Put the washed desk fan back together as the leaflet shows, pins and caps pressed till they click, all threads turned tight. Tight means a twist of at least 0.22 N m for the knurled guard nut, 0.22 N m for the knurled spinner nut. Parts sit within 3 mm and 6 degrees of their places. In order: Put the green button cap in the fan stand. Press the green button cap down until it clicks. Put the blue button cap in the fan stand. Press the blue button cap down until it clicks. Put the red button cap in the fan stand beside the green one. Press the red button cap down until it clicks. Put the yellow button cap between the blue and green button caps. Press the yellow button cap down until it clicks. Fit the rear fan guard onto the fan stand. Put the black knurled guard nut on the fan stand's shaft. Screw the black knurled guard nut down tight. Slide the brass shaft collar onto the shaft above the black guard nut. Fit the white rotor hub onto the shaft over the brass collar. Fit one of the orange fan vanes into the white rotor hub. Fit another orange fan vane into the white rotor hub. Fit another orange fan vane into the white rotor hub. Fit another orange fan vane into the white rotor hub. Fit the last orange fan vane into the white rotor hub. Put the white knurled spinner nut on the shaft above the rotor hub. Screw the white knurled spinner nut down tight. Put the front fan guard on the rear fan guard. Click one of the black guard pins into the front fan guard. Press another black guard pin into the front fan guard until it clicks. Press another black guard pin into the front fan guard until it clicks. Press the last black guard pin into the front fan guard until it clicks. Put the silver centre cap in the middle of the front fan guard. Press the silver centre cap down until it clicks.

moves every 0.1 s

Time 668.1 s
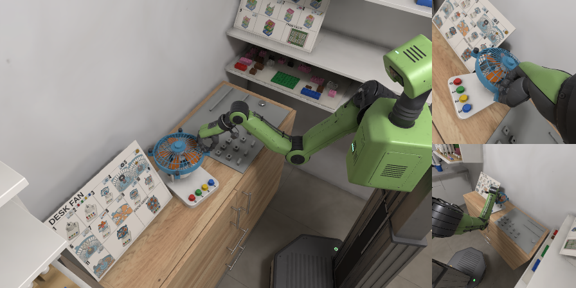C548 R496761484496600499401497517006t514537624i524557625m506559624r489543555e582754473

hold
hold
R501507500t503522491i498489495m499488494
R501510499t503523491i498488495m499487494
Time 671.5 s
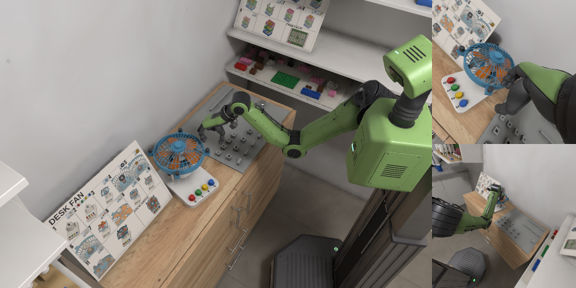C548 R501757493504600493407506535049t515515624i524579625m506579625r490540566e580751481

R509536551495528490500
R512536554496529491500
R515534555497530492500
R519532556498530493500
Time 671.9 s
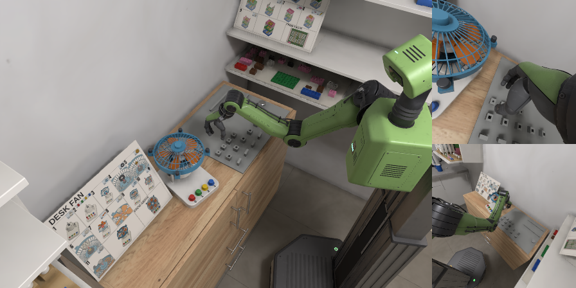C548 R506772514513598482431522570050t515515624i524579625m506580625r490540566e583750494

R522529557500530494500
R525527558501530495500
R528523557502529496500
R531520556503529496500
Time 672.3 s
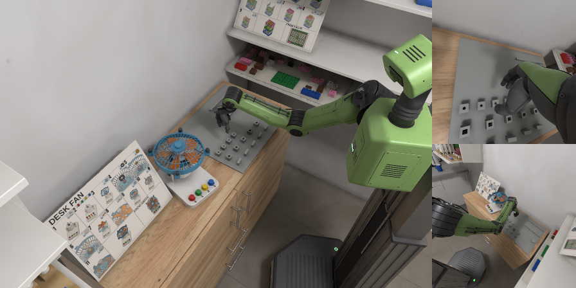C548 R514783535512597477464526590050t515514624i524579625m506580625r490540566e588747505

R534517555504529497500
R537515555504529497500
R539513554505528497500
R541510552506527498500
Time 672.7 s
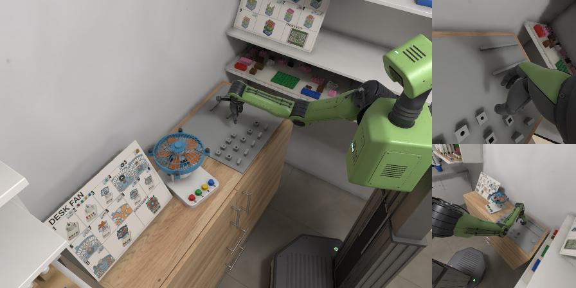C548 R528790558507597477506522597050t515514624i524579625m506580625r490540566e593742515

R543507550507527499500
R545504549508527499500
R547502547508526499500
R548500545509526499500
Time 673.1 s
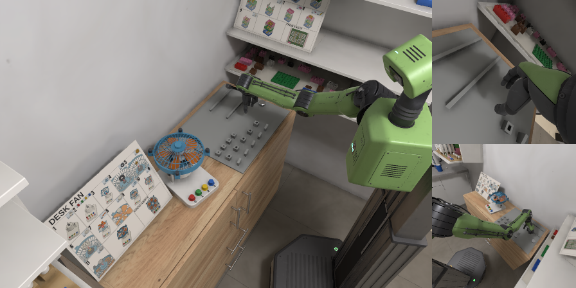C548 R549793582501599487548511587050t515514624i524579625m506580625r490540566e598738524

R547498540509524499500
R543496534508521499500
R532496524506515499500
R520497514504509500500
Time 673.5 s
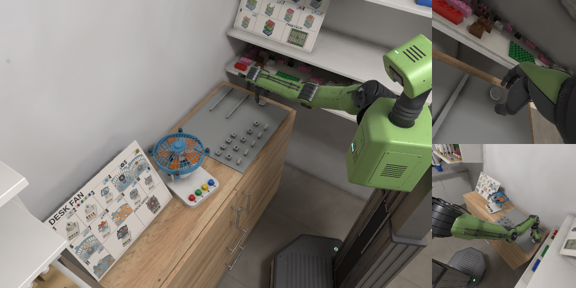C548 R566792597500600498572502569050t515514624i524579625m506580625r490540566e602733530

R509498506502504500500
R503499501
hold
R501500499500500500500
R500501500500499500500
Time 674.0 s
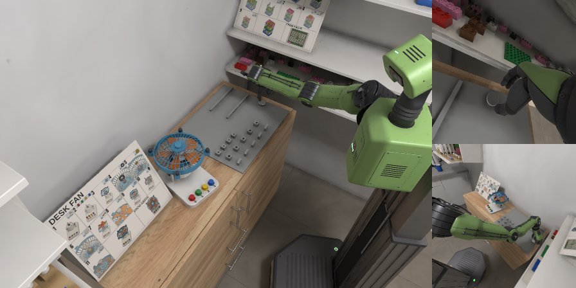C548 R568792599500600500575500566050t515514624i524579625m506580625r490540566e603732531

R498504501500495500500
R496509501500490500500
R496513501500489500500
R498515501500490500500
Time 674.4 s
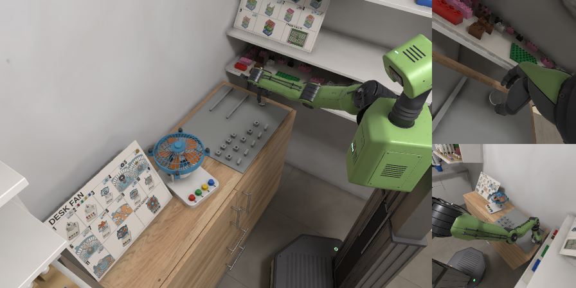C548 R567795599500600500567500574050t515514624i524579625m506580625r490540566e604734530

R499515500500492500500
R499515500500493500500
R499512500500493500500
R500510500500495500500
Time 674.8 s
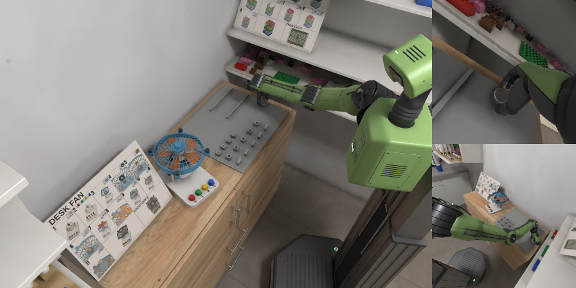C548 R567801599500600499559500581050t515514624i524579625m506580625r490540566e605736529

R500506500501497500500
hold
hold
Rt500505500i500496500m500496500
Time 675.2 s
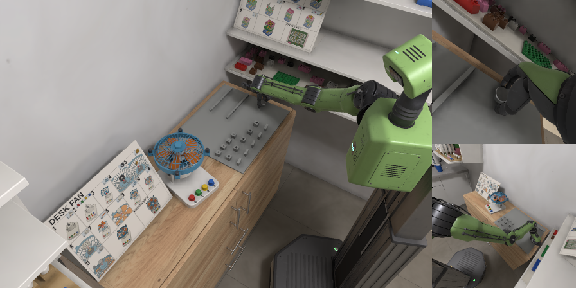C548 R567803599500600500556500583050t515514624i523579625m506580625r490540566e606737528

Rt500506500i500495500m500495500
Ri500495500
Rt500504500i500495500m500495500
Rt500503500i500495500m500496500
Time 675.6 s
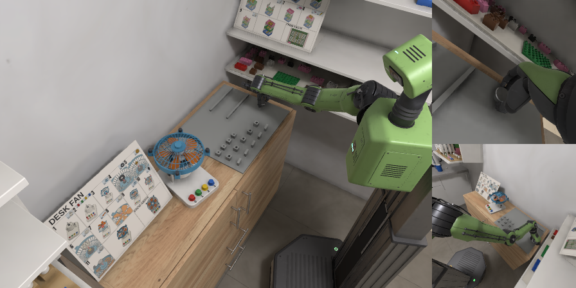C548 R567803599500600500556500583039t515520624i524573625m506574625r490540566e606737528

Rt500503500i500495500m500495500
Rt500503500i500495500m500496500
Rt500499500i500499500m500496500
Rm500495500
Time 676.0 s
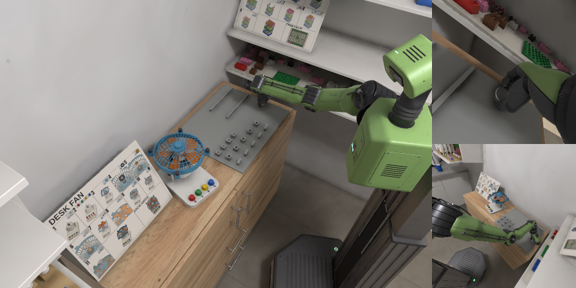C548 R567803599500600500556500583034t515521624i524570626m506570625r490540566e606737528

Rt500505499i500496499m500499499
Rt501515497i499492498m500496498r500500498
Rt501518496i499492498m500496498r500500497
R500499500500501500500m500495498
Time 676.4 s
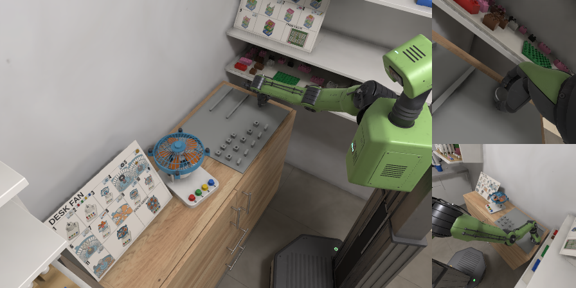C548 R567803599500600500556500583031t515523624i524569625m506568625r490540564e606737528

R500493499500503500500i499491498m500494498r500500497
R499485499500507500500t502515497r500500497
R495473497499510500500t502516497
R489465492497510500500r500500497
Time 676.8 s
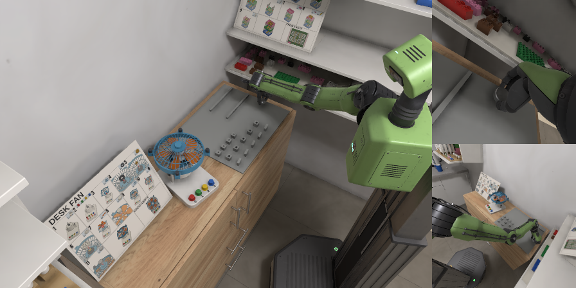C548 R566797599500600500563500577031t515523624i524569625m506568625r490540561e604735529

R475468481494502500500i499490498m500493498
R462477471492492500500t502518496r500501497
R453488463490484501500t502519495i498489497m499492497
R451496460490478501500
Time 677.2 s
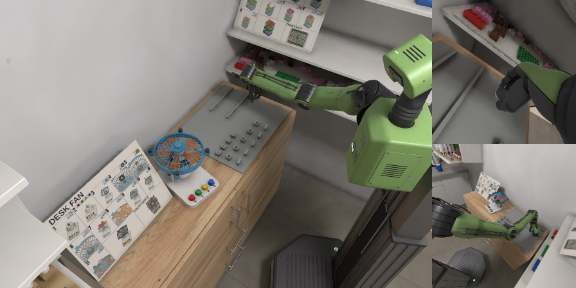C548 R555787590500600491560507580030t515523624i524569626m507568625r490541558e597733527

R450498457491475502500t502520495i498488497r500501499
R450496457492475502500
R451493456492474503500r500501499
R452491455493473503500r500501499
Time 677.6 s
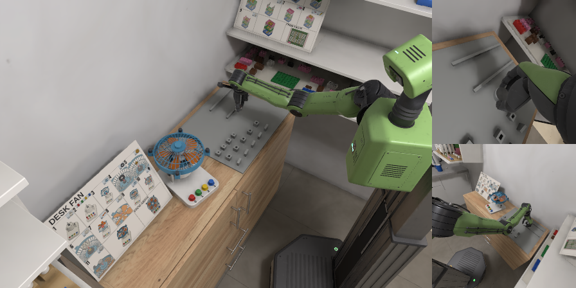C548 R531785569504597478523521595030t515523624i524569626m506568624r490542556e589736519

R453488454494473503500
R455485453495474503500
R456482452496473504500
R459480451497473504500
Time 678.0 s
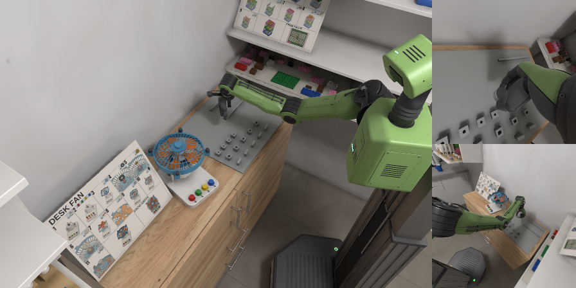C548 R513779550509596473484528595030t515523624i524569626m506568624r490543556e581737511

R460477450498472505500
R462475450499472505500
R463472449500472505500
R466471449501472506500
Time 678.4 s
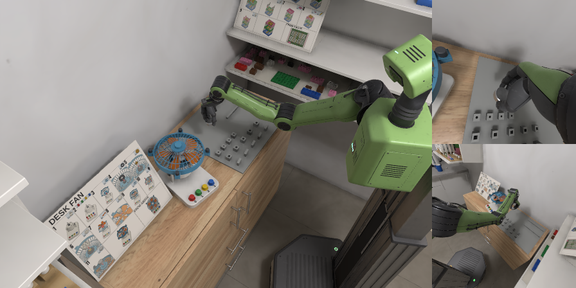C548 R497768529513596477446527580030t515523624i524569626m506568624r490543556e572736501

R468468449502473506500
R471466449503473507500
R473463449504473508500
R475464448505472508500
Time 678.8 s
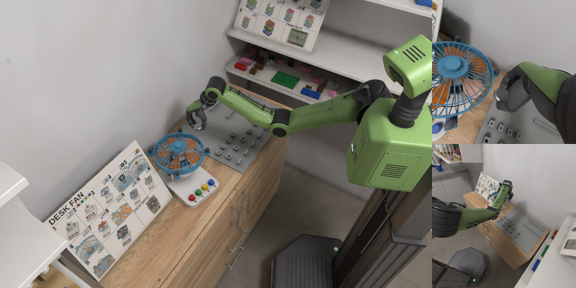C548 R486756511512598485420519556030t515523624i524569626m506568624r490543556e565734490

R476466450506473508500
R475473453506475509500
R473490464505481507500
R473508475504486505500
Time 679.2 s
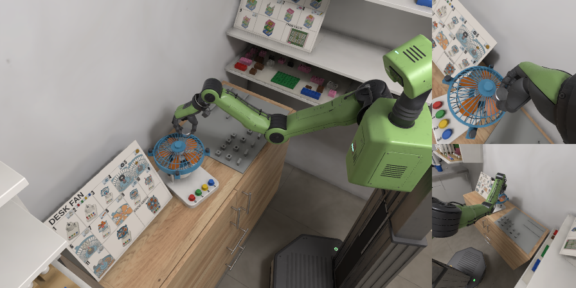C548 R475743492503600497403504523030t515523624i524569626m506568624r490543556e559730479

R479517488502493503500
R487517495501497502500
R495509499
hold
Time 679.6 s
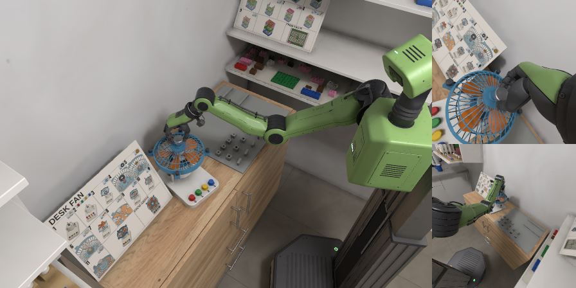C548 R467749487500600500401500513030t515523624i524569626m506568624r490543556e558729477

R500500500
hold
Rm501493498
R500500499
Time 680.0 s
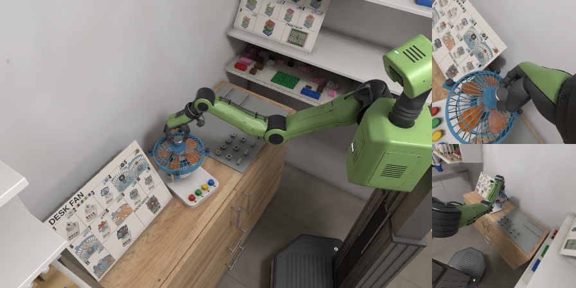C548 R467750487500600500401500513030t515523624i524569626m506568624r490543556e558729477

R500500496498501500500
R499500492497502500500
R499501493
R500502497
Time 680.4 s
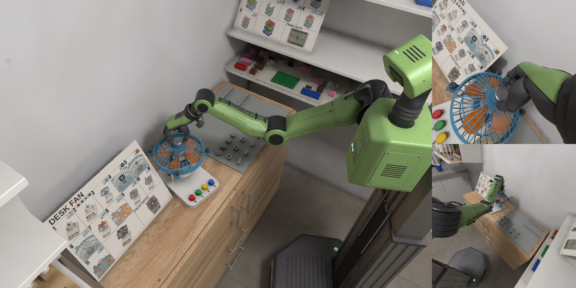C548 R467750485500600497401500515030t515523624i524569626m507568625r490543556e558729476

R500503500
R500503500
R500504500
R500505499
